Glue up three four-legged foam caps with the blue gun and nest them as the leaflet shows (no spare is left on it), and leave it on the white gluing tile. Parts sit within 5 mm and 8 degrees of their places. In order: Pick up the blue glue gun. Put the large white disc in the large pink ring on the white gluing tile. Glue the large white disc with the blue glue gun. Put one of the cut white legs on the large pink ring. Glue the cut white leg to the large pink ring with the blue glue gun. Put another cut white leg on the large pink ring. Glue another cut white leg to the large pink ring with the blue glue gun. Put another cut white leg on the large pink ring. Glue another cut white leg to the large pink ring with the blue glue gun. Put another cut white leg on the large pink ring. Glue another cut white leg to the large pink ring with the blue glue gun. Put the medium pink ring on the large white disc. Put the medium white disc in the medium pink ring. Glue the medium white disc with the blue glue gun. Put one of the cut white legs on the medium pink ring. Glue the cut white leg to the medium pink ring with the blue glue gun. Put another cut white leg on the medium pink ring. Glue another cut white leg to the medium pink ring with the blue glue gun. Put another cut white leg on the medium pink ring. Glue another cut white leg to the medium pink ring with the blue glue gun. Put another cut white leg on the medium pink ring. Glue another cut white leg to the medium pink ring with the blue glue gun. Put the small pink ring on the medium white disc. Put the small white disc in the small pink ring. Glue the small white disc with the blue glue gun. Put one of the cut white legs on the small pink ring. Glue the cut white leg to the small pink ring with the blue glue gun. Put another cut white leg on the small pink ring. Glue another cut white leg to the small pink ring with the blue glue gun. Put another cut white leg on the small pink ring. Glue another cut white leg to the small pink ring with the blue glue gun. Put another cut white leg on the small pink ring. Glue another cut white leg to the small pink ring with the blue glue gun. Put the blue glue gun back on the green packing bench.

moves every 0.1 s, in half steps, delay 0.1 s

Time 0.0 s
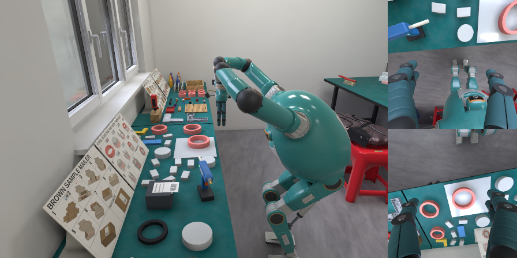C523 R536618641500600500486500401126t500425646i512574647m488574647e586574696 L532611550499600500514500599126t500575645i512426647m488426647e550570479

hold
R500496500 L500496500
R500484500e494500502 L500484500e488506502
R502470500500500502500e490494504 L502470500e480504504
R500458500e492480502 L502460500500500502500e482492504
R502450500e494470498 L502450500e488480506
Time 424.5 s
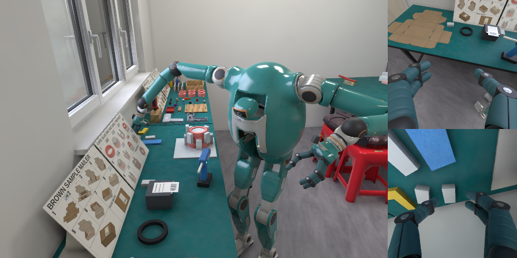C523 R394672644463592511472500404049t500466646i512532647m488532647e471568652 L583622433423562485481500598083t500551645i512451646m488451646e692594480

hold
R500500503
hold
hold
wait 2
R502500501
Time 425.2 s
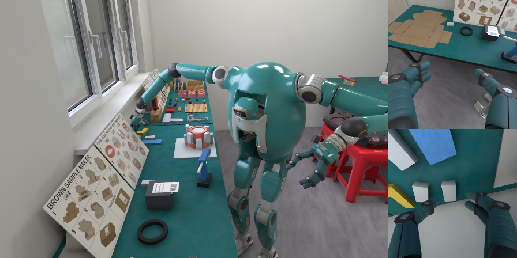C523 R392672645462592511472500404049t500466646i512532647m488532647e470569651 L583622433423562485481500598083t500551645i512451646m488451646e692594480

R500500503
hold
hold
hold
R495520503
R488540508
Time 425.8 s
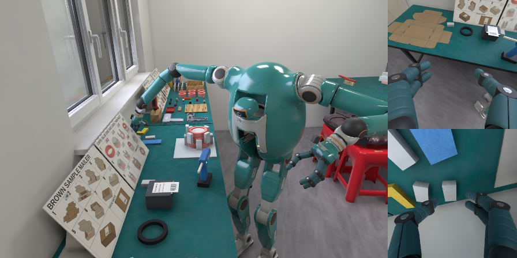C523 R392672646462592511472500404049t500466646i512532647m488532647e470569651 L583622433423562485481500598083t500551645i512451646m488451646e692594480

R488550508
R489546507
R492542504
R493536502
R496522502
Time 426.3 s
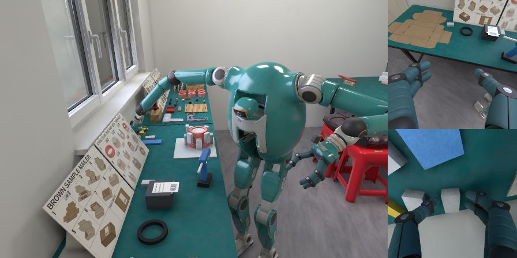C523 R389684647463592511472500404049t500466646i512532647m488532647e468580647 L583622433423562485481500598083t500551645i512451646m488451646e692594480

hold
hold
Rt500504500i500496500m500495500
R500504500t500505500
Rt500505500m500495500
Rt500505500i500495501m500494500
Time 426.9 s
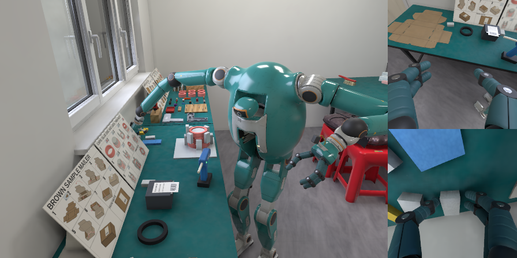C523 R389686647462592510472499404045t500469646i512532646m488530647e468583646 L583622433423562485481500598083t500551645i512451646m488451646e692594480

Rt500505500m500494500
Rt500505500i500495500m500495500
Rt500505500i500494500m500494500
Rt500500499m500499500
hold
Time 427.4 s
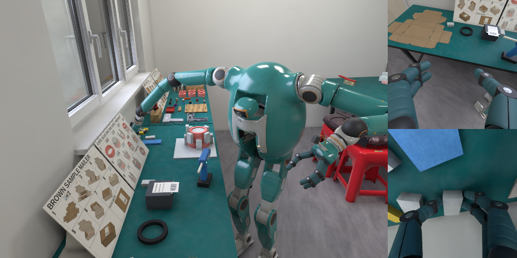C523 R389685647462592510472499404035t500475646i512530647m488524647e468583646 L583622433423562485481500598083t500551645i512451646m488451646e692594480

hold
Ri500494500
Rt500499500
Ri500499499m500498499
Rt500503500i500496499m500495499
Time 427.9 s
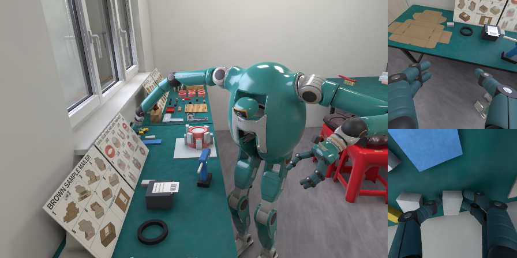C523 R389685647462592510472499404036t500473645i512529647m488524647e468583646 L583622433423562485481500598083t500551645i512451646m488451646e692594480

Rt500507498i500493498m500493498
Rt500510498i500490498m500492498
hold
Ri500494499m500491497
Rt500508498
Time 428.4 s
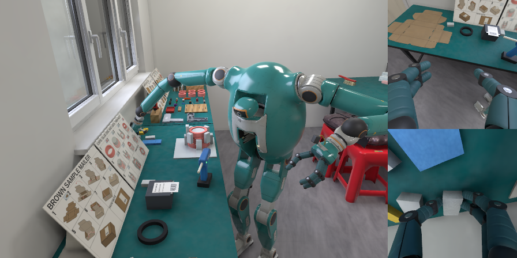C523 R389686647462592510472499404032t500475645i512526646m488523647e468583646 L583622433423562485481500598083t500551645i512451646m488451646e692594480

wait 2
R506480502503500497500
R513456500505498497500
R540442489505490497500
R574448476508480494500t500506498i500498500m500493498
R589454465510468491500
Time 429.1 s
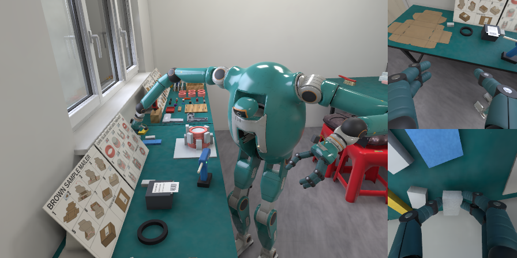C523 R393678646463592512475502403032t500475645i512525646m488522646e469574649 L583622433423562485481500598083t500551645i512451646m488451646e692594480

R590462455516454487500t500507498i500497500m500492498
R589464444518442484500t500508498m500491498
R588462435521434481500t500509498i500496500
R590460429519428480500i500495499
R590460424519426480500
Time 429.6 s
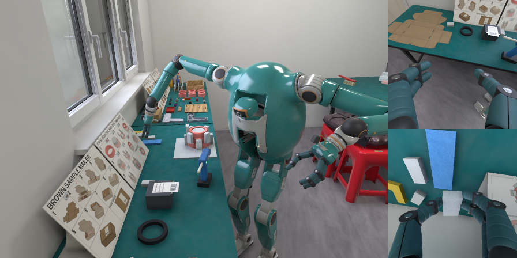C523 R414668636468594511513516402032t500475645i512526646m488522647e476557657 L583622433423562485481500598083t500551645i512451646m488451646e692594480

R589462418519426480500
R586464415517424480500
R583464413514426480500
R581464412513428482500
R580464410511430483500
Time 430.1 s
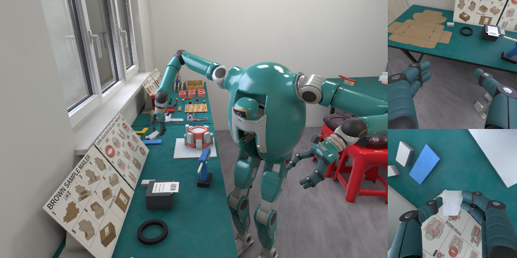C523 R440657612480598509579521442032t500475645i512525646m488523647e479551658 L583622433423562485481500598083t500551645i512451646m488451646e692594480

R577466411508434484500
R577466408507436485500
R575466406506440487500e462526458
R571468405505448488500i500497499e457528446
R571468403503452487500t500507498m500492498e453532432
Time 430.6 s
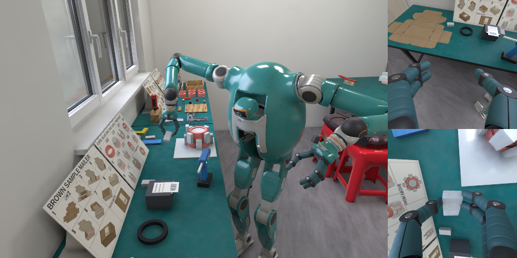C523 R461647588489599507599511500032t500475645i512525646m488523647e473556651 L583622433423562485481500598083t500551645i512451646m488451646e692594480

R571470403503460490500t500506498i500498500m500493498e451536418
R569468401501468493500
R565466400499480494500
R564472397501488496500
R561470395
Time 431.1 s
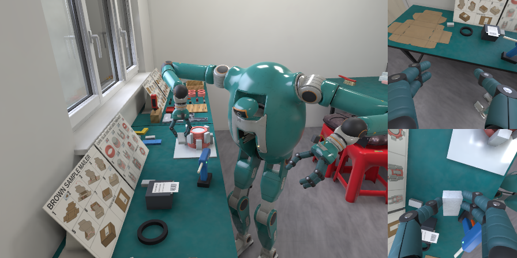C523 R480638561495600506594503533033t500475645i512526647m488523647e461565628 L583622433423562485481500598083t500551645i512451646m488451646e692594480

R560470394
R555472393e501506368
R550474390e512498372
R541474385
R526478384
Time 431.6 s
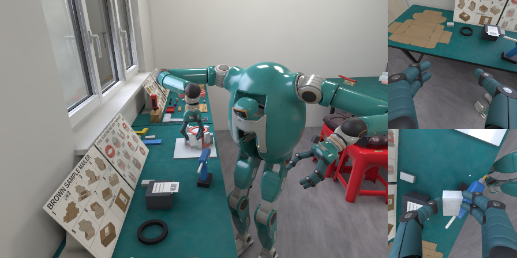C523 R495631532495600506594503535032t500475645i512526647m488523647e459569592 L583622433423562485481500598083t500551645i512451646m488451646e692594480

R499488398
R472496417t500508498i500497499m500492498
R458502450t500509498i500496499m500491498
R460506477t500509497
R474506494t500508498
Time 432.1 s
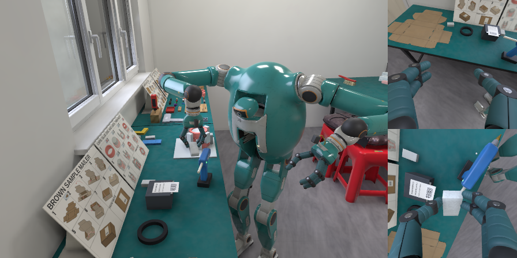C523 R494628508495600507594502535032t500475645i512526647m488523647e465569572 L583622433423562485481500598083t500551645i512451646m488451646e692594480

Rt500506498i500498499m500492498
hold
R500500500
Ri500498500
B498501494
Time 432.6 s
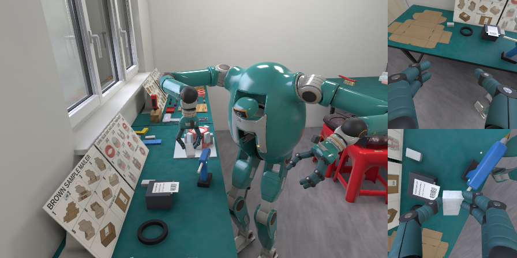C523 R491628508495600506594503535032t500475645i512526646m488523647e465570573 L583622433423562485481500598083t500551645i512451646m488451646e692594480

B494503484
B489506472
B485508461
B481510450
B478512442
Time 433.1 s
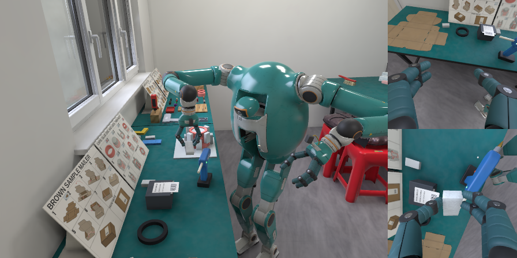C523 R490628516495600507596503528033t500475645i512526647m488523647e470570584 L577622435422562491489500599083t500551645i512451646m488451646e689594474

B475514435
B473515429
B472516425
B472517422
B471517420
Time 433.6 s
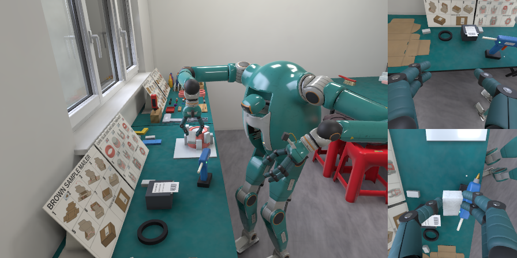C523 R495628545497600507600503504033t500475645i512526647m488523647e491570616 L559622445422562511514500599083t500551645i512451646m488451646e677594455

B471517421
B472516425
B474515429
B476513436
B479512444
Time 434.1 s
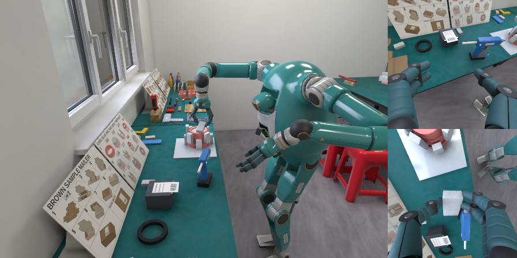C523 R509628576499600508597503475033t500475645i512526647m488523647e525570644 L542622462429562533541500591083t500551645i512451646m488451646e658594437

B482510452
B486508461
B490505472
B494503484
hold
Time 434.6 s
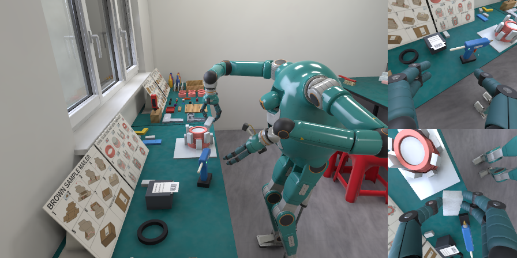C523 R521628591500600508591503459033t500475645i512526647m488523647e548570656 L534622473435562544556500583083t500551645i512451646m488451646e644594430

hold
hold
hold
hold
R501522488498492498500 L500516516500496504500
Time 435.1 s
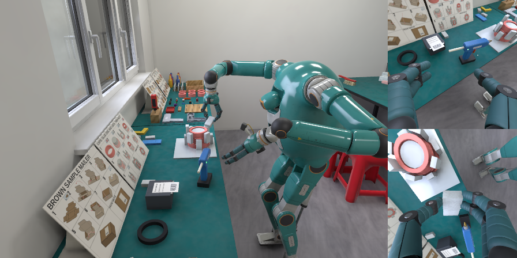C523 R521628592501600508591503458033t500475645i512526647m488523647e549570657 L534622474435562545557500582083t500551645i512451646m488451646e644594430

R500548476497484494500 L497534536503492508500
R498574460495474492500 L497552557505486512500
R495584444493468493500 L495560569506482518500e509584529
R493580432493470493500 L492568579508478521500e512638561
R491566429495476494500t500508498i500497499m500491497 L486574584510478523500e518670599
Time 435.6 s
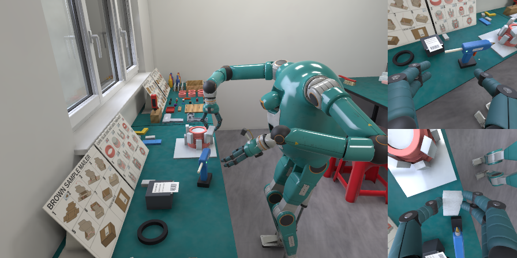C523 R521642584505600505597496475033t500475645i512526647m488523647e547579650 L533632485427555540549502587083t500551645i512451646m488451646e645604433

R490540439496486496500t500509497i500496499m500490497 L486574588508478523500e523668632
R492520455 L489574590508478521500
R496506476t500508498i500497500m500491498 L487576590508478521500
Rt500506499i500498500m500492498 L482574584508480519500
L475566575506486516500
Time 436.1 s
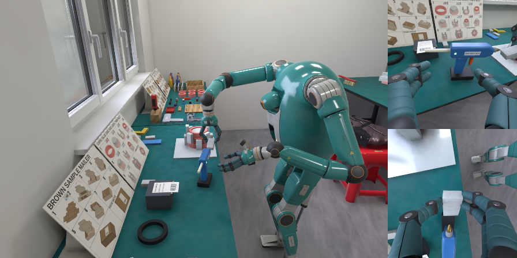C523 R519652570508600503599492487032t500475645i512526646m488523647e546585636 L529649506412537529532501595083t500551645i512451646m488451646e651644468

Rt500506498 L470554559505490512500
L468538541503494508500
L472524525
L485512511
hold
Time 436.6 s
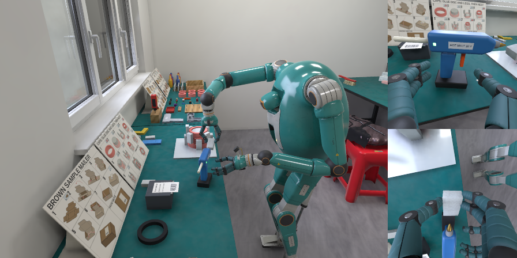C523 R519652570508600503599493486033t500475645i512526647m488523647e546585636 L522664522406526521522500598083t500551645i512451646m488451646e650654494

L500500500
hold
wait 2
R498500498
hold
hold
